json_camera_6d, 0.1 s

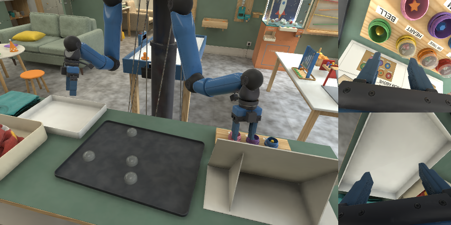R -485 -108 1026, -16 95 28, 55 32 -77, 94. L 287 92 809, -1 93 37, 99 -4 12, 56. Base. Camera 625, 4 -84 -55
{"right": {"position": [-0.485, -0.108, 1.026], "rotation": [0.821, -0.024, 0.571, 0.547, 0.321, -0.773], "gripper": 0.094}, "left": {"position": [0.287, 0.092, 0.809], "rotation": [-0.122, -0.370, 0.921, 0.993, -0.039, 0.116], "gripper": 0.056}, "base": [0.000, 0.000, 0.000]}

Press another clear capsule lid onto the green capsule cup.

{"right": {"position": [-0.486, -0.108, 1.026], "rotation": [0.821, -0.024, 0.570, 0.547, 0.320, -0.773], "gripper": 0.094}, "left": {"position": [0.238, 0.086, 0.799], "rotation": [-0.122, -0.365, 0.923, 0.992, -0.037, 0.117], "gripper": 0.060}, "base": [0.000, 0.000, 0.000]}
